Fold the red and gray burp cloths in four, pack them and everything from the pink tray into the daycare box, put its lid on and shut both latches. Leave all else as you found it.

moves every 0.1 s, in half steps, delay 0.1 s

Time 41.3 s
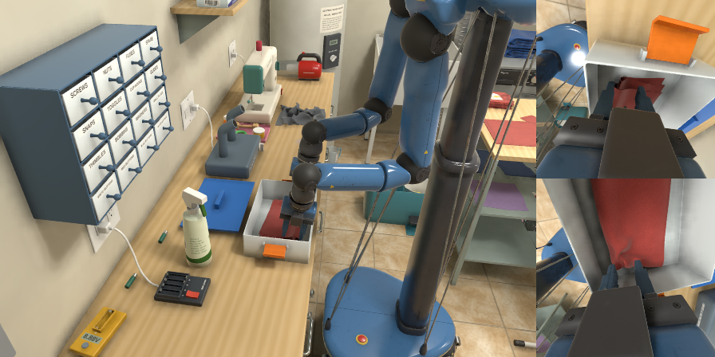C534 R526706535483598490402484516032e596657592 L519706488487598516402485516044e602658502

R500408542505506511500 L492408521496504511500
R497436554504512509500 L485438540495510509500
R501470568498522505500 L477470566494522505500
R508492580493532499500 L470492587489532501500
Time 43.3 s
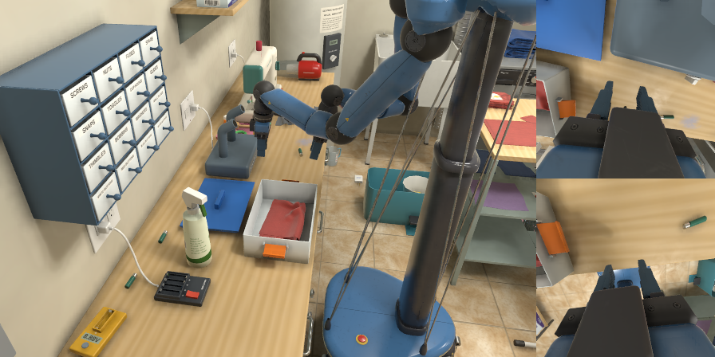C534 R542696582479598503513499599044e625658611 L495696588496600500513501599044e556644533

L500500500
hold
R501500502500500500500 B500499500
B500496500
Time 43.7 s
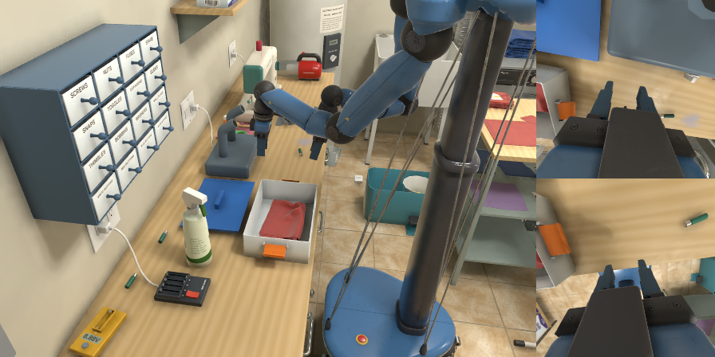C534 R542696582479598503514500599044e625658611 L495696588495600501514500599044e556644533

B500491500
B500485500
B500478500
B500472499
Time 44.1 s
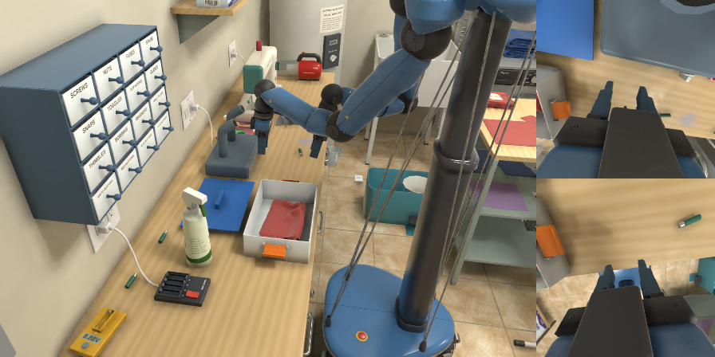C534 R542696586479598504514499599044e626658615 L496696593495600501514499599044e556644537

B500467499
B500462500
B500457500
R500498500 B500453500
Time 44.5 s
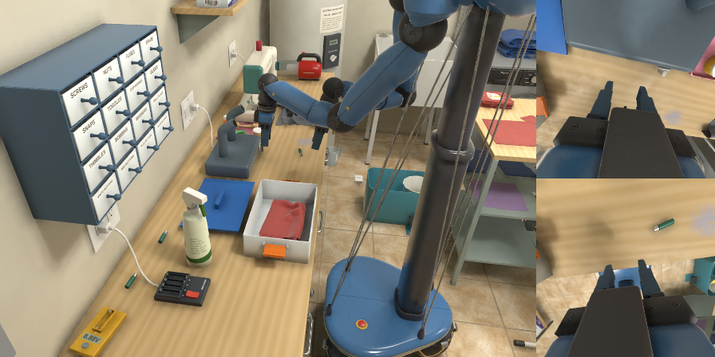C534 R545696602479598503514500599044e628658629 L499696609495600501514500599044e559644551

B500450500
B500447499
B500446499
B500444500
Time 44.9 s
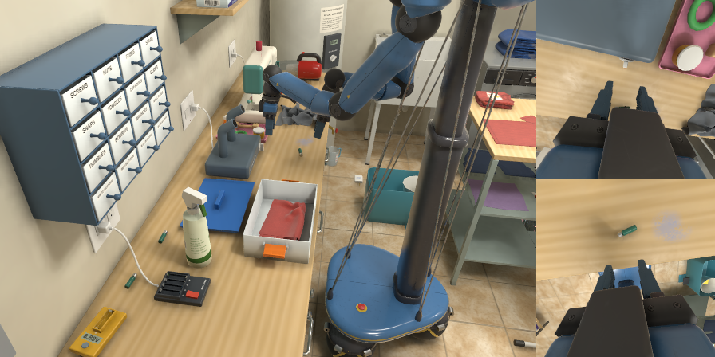C534 R549696622479598503514500599044e632658651 L502696628495600501514500599044e563644573

R500500500 B500444500
B500444499
B500445499
B500447500
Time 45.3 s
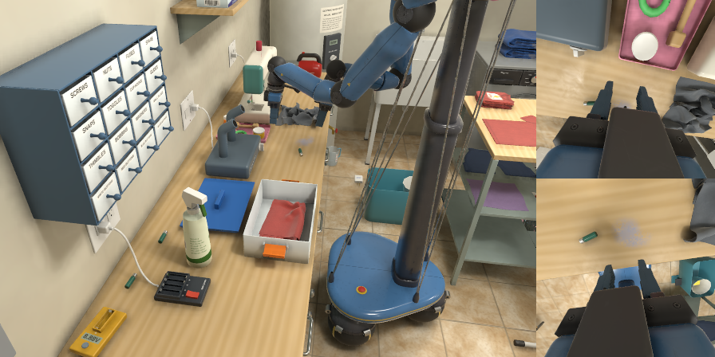C534 R554696650479598503515500599044e637658675 L507696657495600501514500599044e567644598

B500450500
B500453500
B500456500
B500460499
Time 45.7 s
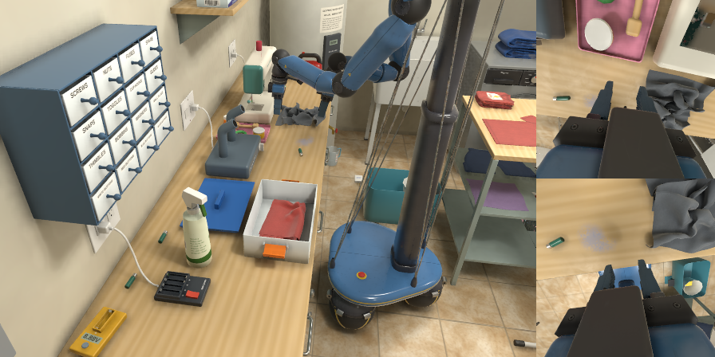C534 R558696669479598503515500599044e641658698 L511696676495600501514500599044e571644620

B500465499
B500471500
B500477500
B500483500
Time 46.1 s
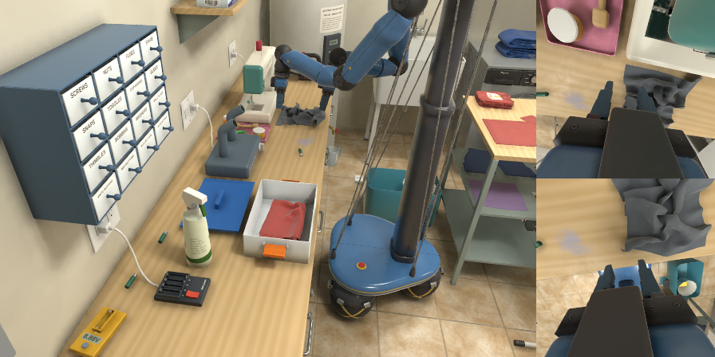C534 R561696687479598503515500599044e644658713 L514696693495600501514500599044e574644636

B500490500
B500496500
hold
hold
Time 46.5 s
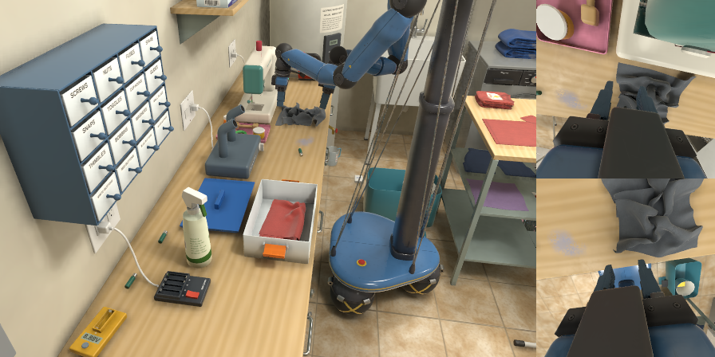C534 R561696690479598503515500599044e645658718 L515696697495600501514500599044e575644641

hold
hold
hold
R494524501 L500526500
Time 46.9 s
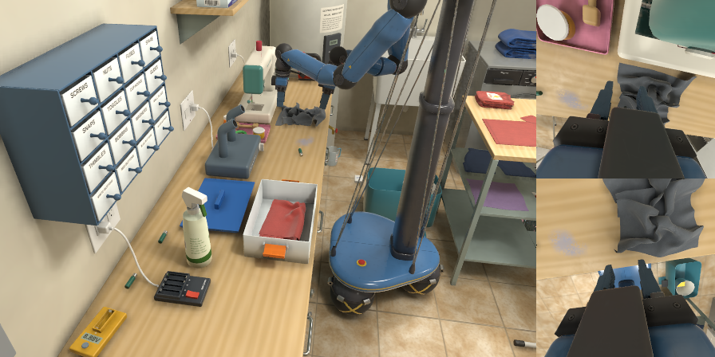C534 R561696690479598503515500599044e645658718 L515696696495600501514500599044e575644641

R485552496499502498500 L497554497499502498500
R480576494498504496500 L496576495498504496500
R477586493497504495500 L494586496500504496500
R483576497 L495576498
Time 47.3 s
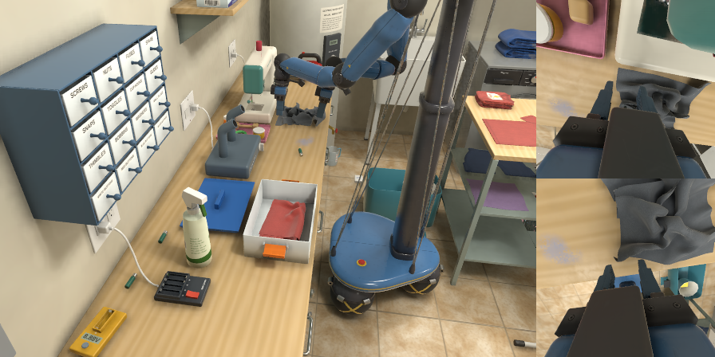C534 R558709689482598503517500599044e643658717 L514709696497600500516500599044e574643641

R490554498 L497554499
R499534498500500500500 L501532502
R502518499 L503518501
L502508499
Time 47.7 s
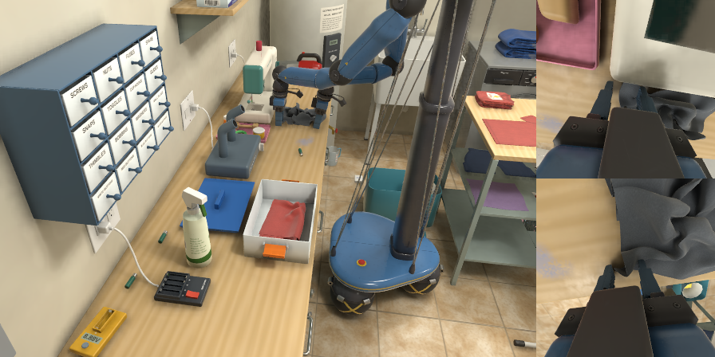C534 R556720688483598503517500599044e640658716 L513720696498600500517500599044e571641643

R500502500
hold
R500502500
R500502500500500500460 L501504497497500499460
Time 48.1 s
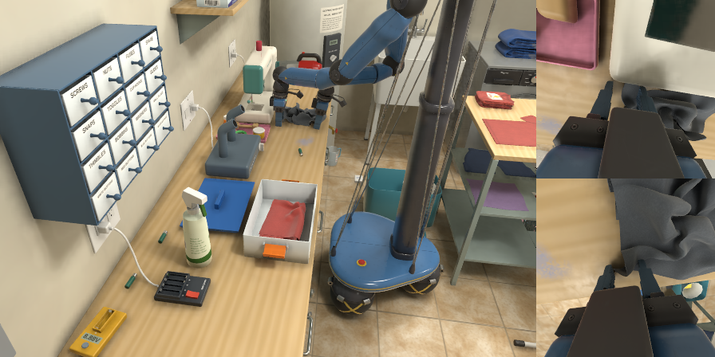C534 R556720688483598503517500599044e640658716 L513721696498600501517499599044e571641643

R500504500500500500460 L501504497497502499460
R499504498500500500460 L502506495497502499460
R499504498497500499461
L502506495497500499460
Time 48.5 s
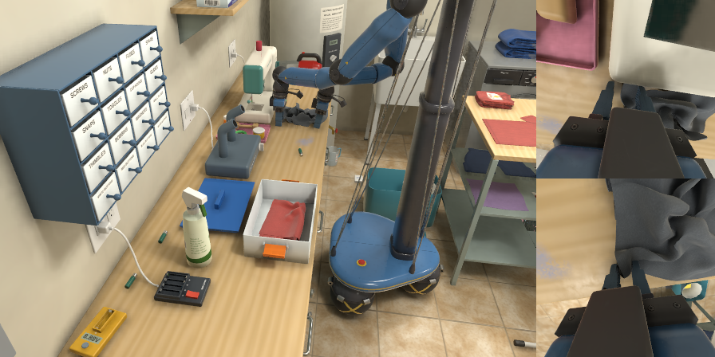C534 R556720688483598504517499599017e640658716 L514721696498600500518500598033e571640644

R499504498500500500500
hold
L500510496
hold
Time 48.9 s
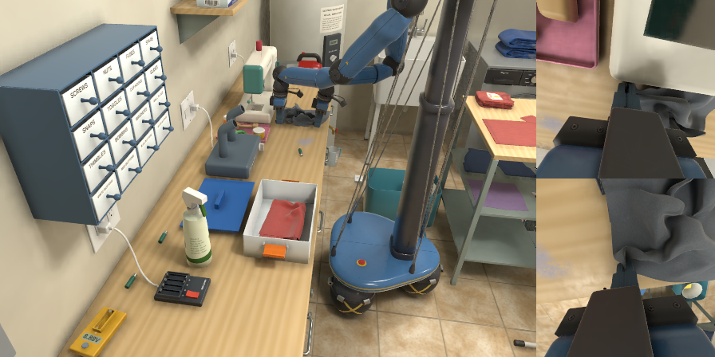C534 R556720688483598503517500599003e640658716 L514720696498600500518500598006e571640644

hold
hold
hold
hold
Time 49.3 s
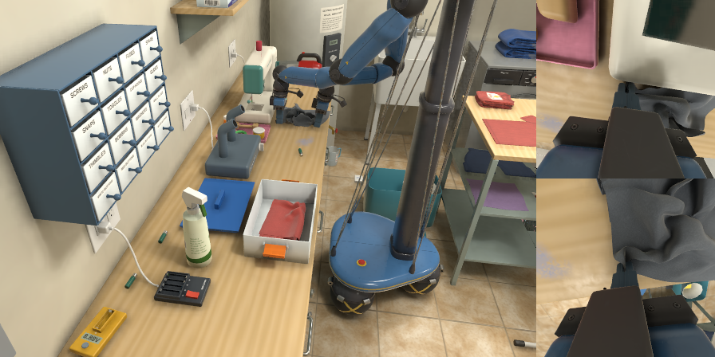C534 R556720688482598503517500599003e640658716 L514720696498600500518500598004e571640644

hold
R493476503490498535500 L495480494498498501500
R489442505482496566500 L490442493499494503500
R493408508488494559500 L491412495501492502500
R496388511499492540500 L494392492502488504500
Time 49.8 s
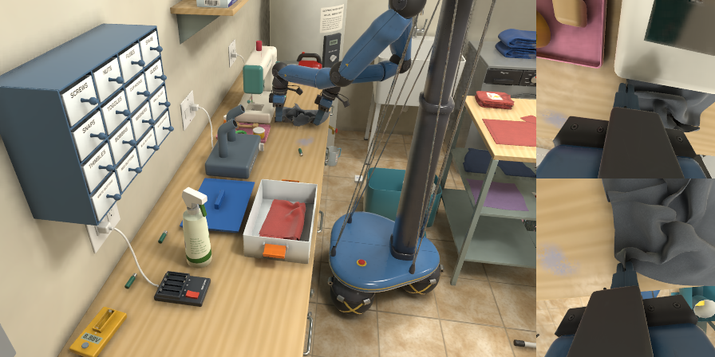C534 R554715689460591497515510598003e652656721 L512714695497600500516500599002e572642642

R502384519515478533500 L493386479507472510500
R511384528528464531500 L487386466510454513500
R516390539534458531500 L484390452513446514500
R515400552538458531500 L486398442513444514500
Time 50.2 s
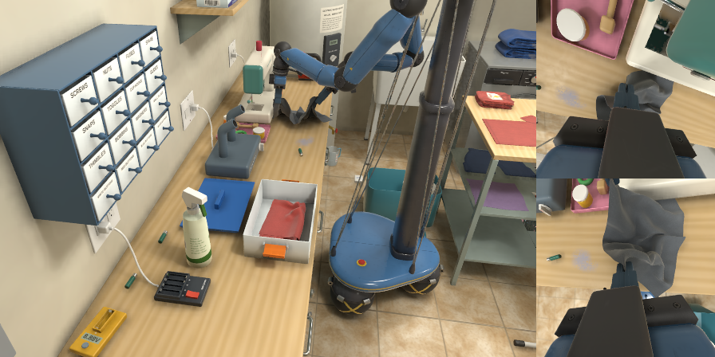C534 R555690693437578494495503600003e666651727 L510689691490599504495495600002e576646637

R510418559541460527500 L491418438514446511500
R499436560546462523500 L491438438515448508500
R479448565549464521500 L485450439518448505500
R463456568551468520500 L479458437519450502500
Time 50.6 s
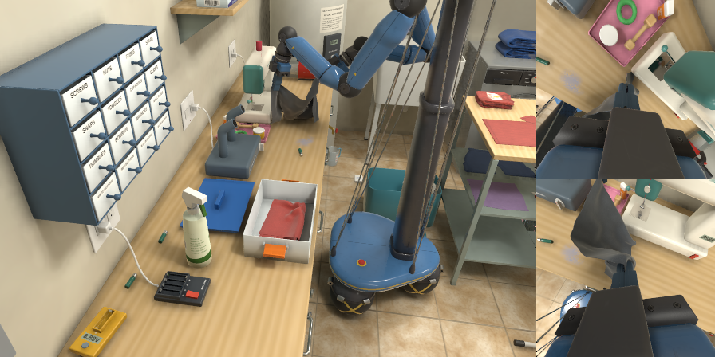C534 R557671705425566495467470590003e680644719 L508671678478597509457482588002e578649631

R453468559543470502500 L479468446516456501500
R451482547531474477500 L485480458512466501500
R456486543524476462500 L488486468512470501500
R457488544523476459500 L488488470512470501500
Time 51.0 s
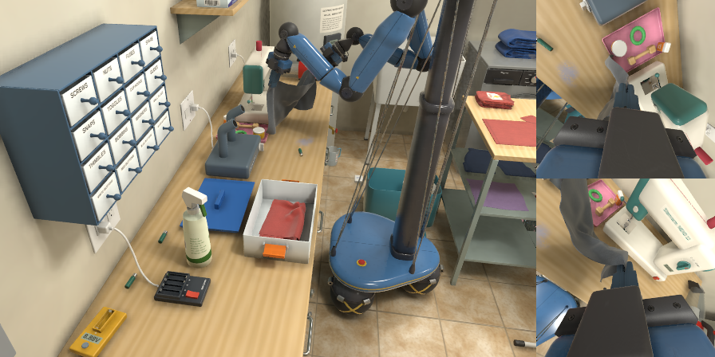C534 R548664718425566497449445566003e666652705 L504663666473595513431471567002e578650625

R439490550524470467500 L491490462514466502500
R420494555526464475500 L492494455517460503500
R406498555524464480500 L491498458519460502500
R402498550520466482500 L490500465518462501500
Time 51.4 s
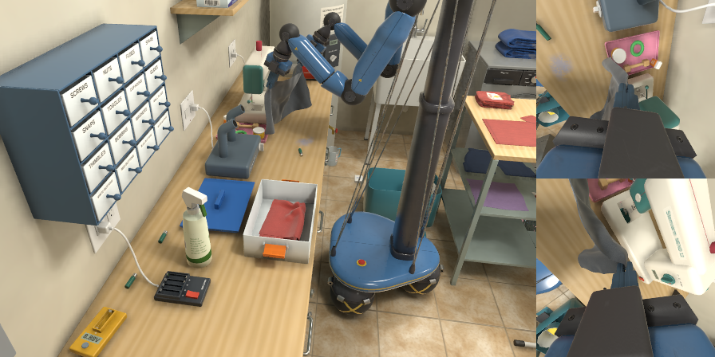C534 R537662727443582496426450545003e630659713 L502661659469594516419465546002e580652621

R417498539514472483500 L488500475513470500500
R437498527508480485500 L489500485509480500500
R466500513505488491500 L495498494505488502500
hold
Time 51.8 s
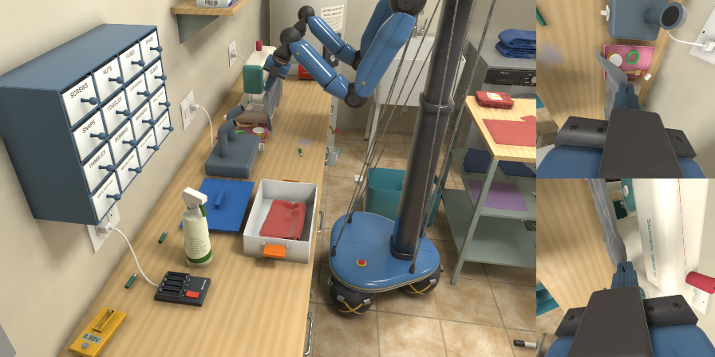C534 R516662738457590495411459518003e604654721 L499661652464591518410461518002e582653618

R502498499
hold
hold
hold
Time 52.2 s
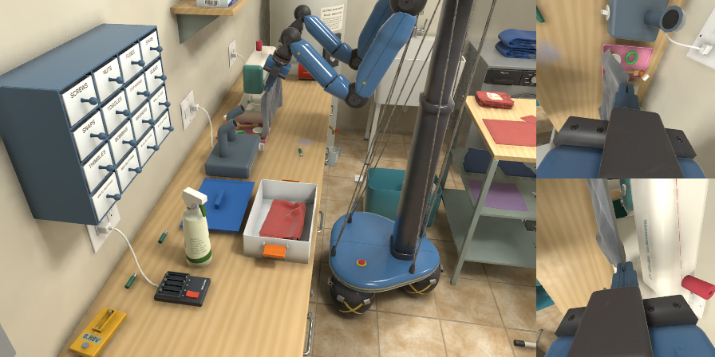C534 R515662738459591495410460516003e602654721 L499661652463591518410460516002e582653618

L497502499
R498502501
L499500498
hold
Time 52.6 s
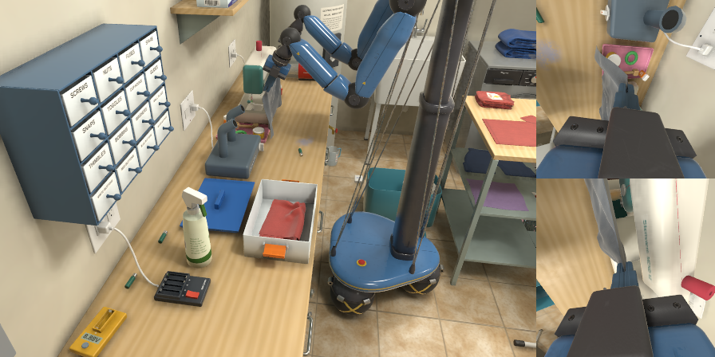C534 R514662738459591495410460516003e602654721 L499661652463591518410460516002e582653617

R502498499
hold
hold
hold
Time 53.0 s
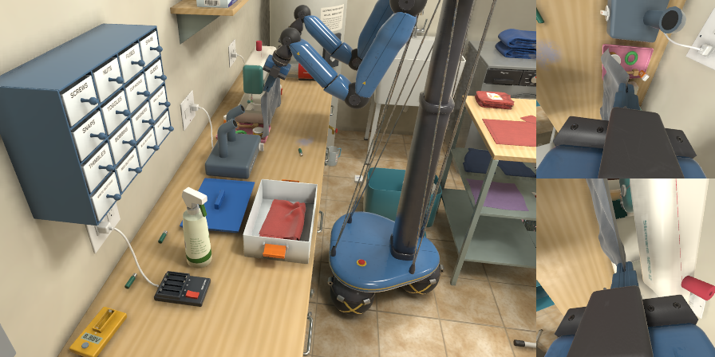C534 R514662738458591495410460516003e602654721 L499661652463591518410460516002e582653617

hold
hold
hold
hold
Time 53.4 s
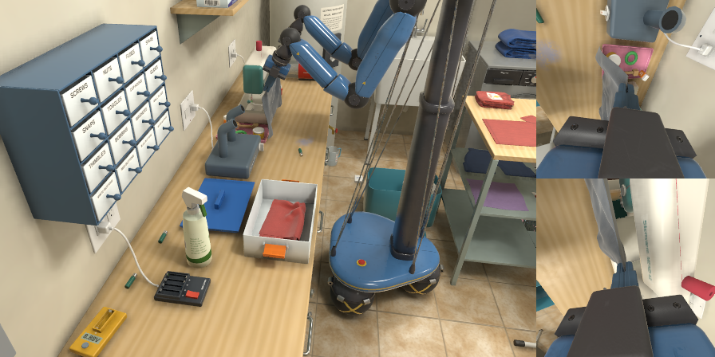C534 R514662738459591495410460516003e602654721 L499661652463591518410460516002e582653617

hold
hold
hold
hold
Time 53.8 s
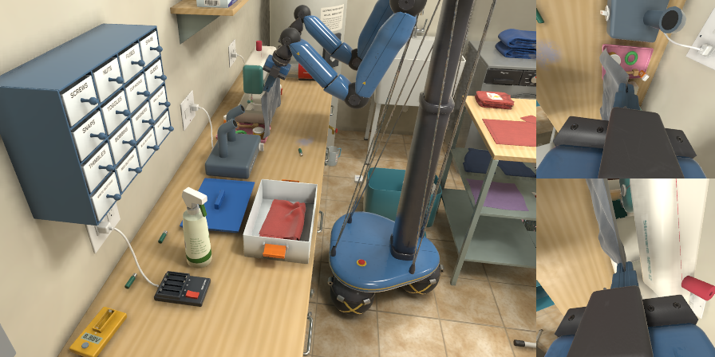C534 R514662738459591495410460516003e602654721 L499661652463591518410460516002e582653617

hold
hold
hold
hold
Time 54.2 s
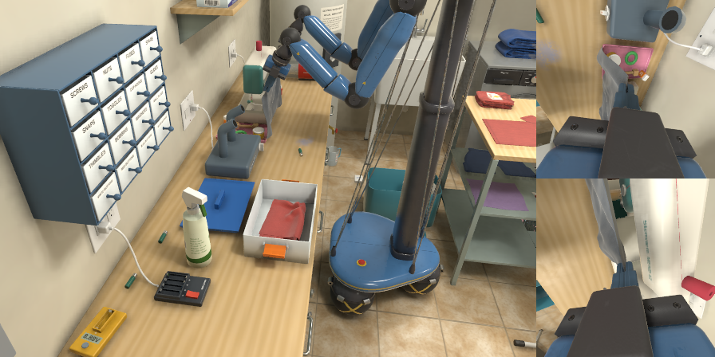C534 R514662738459591495410460516003e602654721 L499661652463591518410460516002e582653617

hold
hold
hold
hold
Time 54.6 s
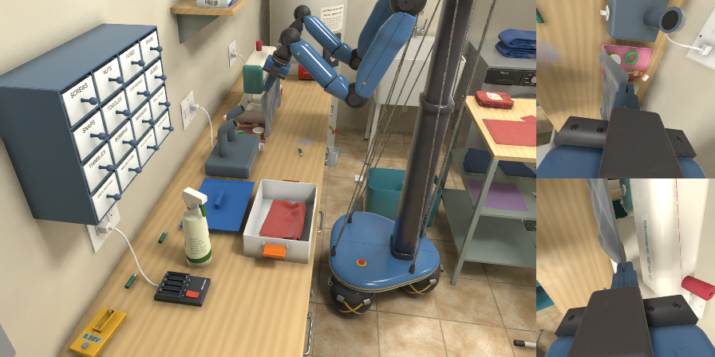C534 R514662738459591495410460516003e602654721 L499661652463591518410460516002e582653617

hold
hold
hold
hold
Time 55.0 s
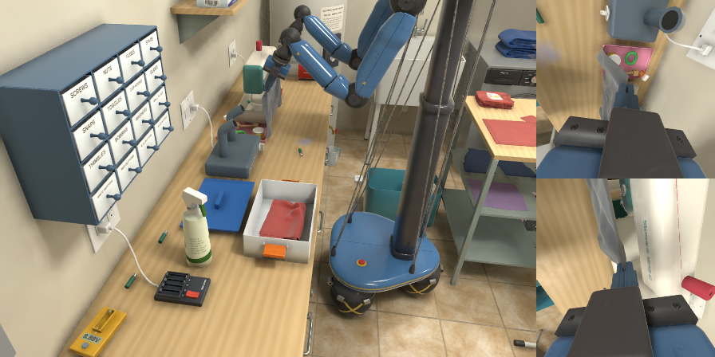C534 R514662738459591495410460516003e602654721 L499661652463591518410460516002e582653617

hold
hold
hold
R517512499502500499500 L517514494
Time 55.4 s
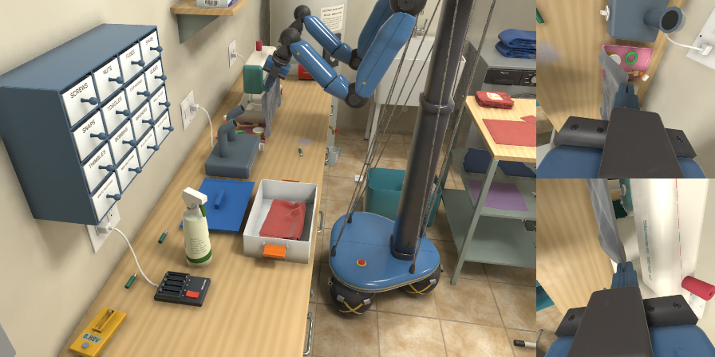C534 R514662738459591495410460516003e602654721 L499661652463591518410460516002e582653617

R537526498504502498500 L535530490497498499500
R556540496505502497500 L551544487497498499500
R566550494505502496500 L562554487497498497500
R568560490 L566564485
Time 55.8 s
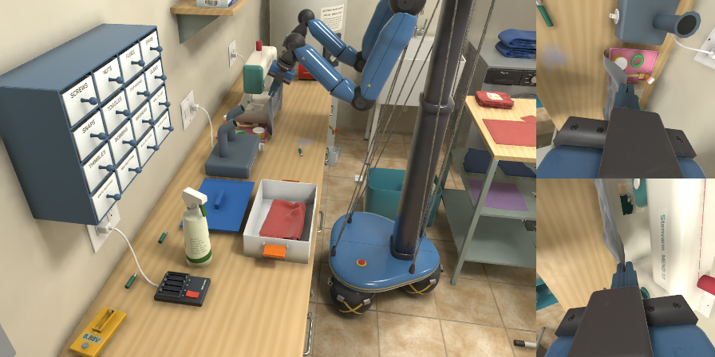C534 R521668738460591497410461516003e610656719 L505668650463591517410461516002e590656615

R566570491501500497500 L566572485
R566578491501500497500 L567580487498500496500
R566582489501500497500 L567584487
R564584490501500497500 L564584486
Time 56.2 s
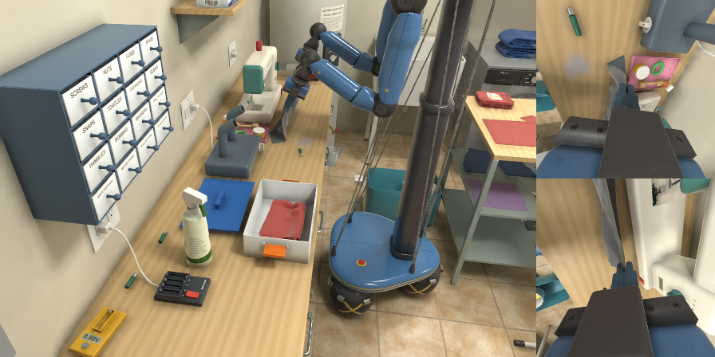C534 R536683735462592497409462516003e629659713 L520683648465592516409462516002e608659608

R564584490501502497500 L564582486499498498500
R564580490501502497500 L562578487498500496500
R562574491501500497500 L560574487498500496500
R556564492501500497500 L556564487
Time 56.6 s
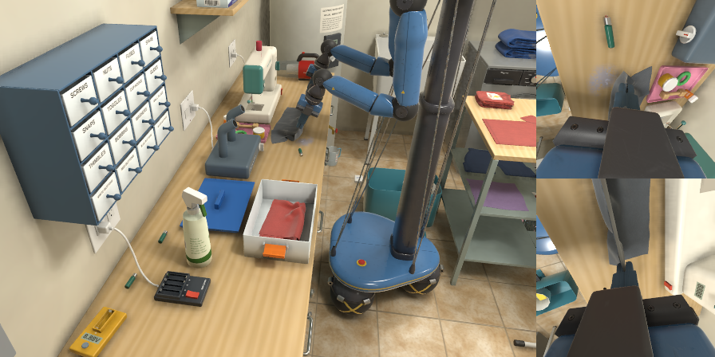C534 R548699733463593498408464517003e646658707 L533699646466593515408464516002e624658600

R552556493501500497500 L554554488499500498500
R548546493 L550546488
R543534493 L543536489
R533524496 L532524492
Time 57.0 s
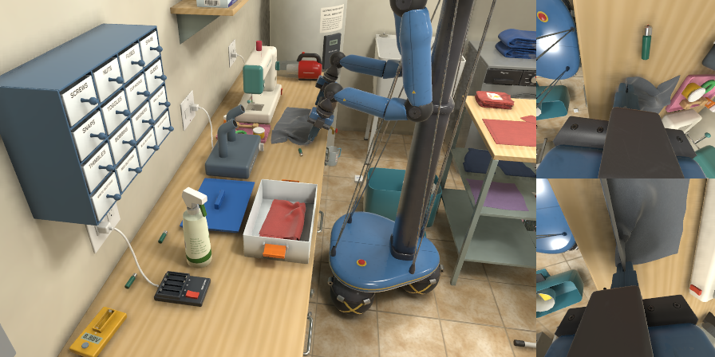C534 R560713731465594497408466517003e656655702 L545712643468594515408466517002e633655593

R522516499500500500537 L522516494499500498538
R512508501 L512508497
hold
hold
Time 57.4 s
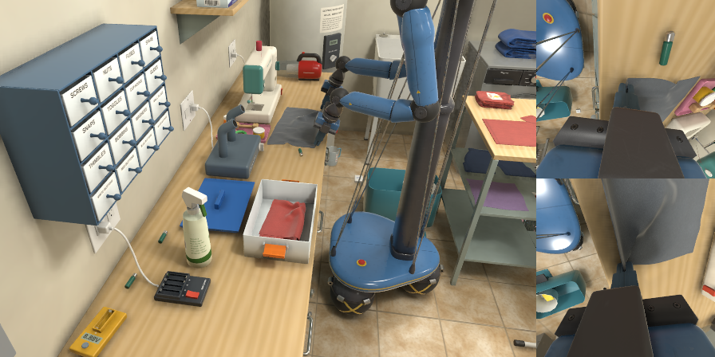C534 R567717729465594497408466517003e660653699 L551717642468594515407466517002e636654590

hold
L500500500
hold
hold
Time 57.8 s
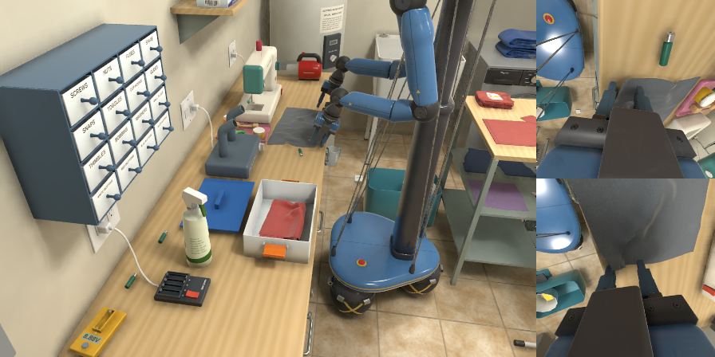C534 R567717730465594497408466517040e660653699 L551717642469594514407466517040e636654590

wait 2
R500500500
hold
R502498499 L503500501
hold
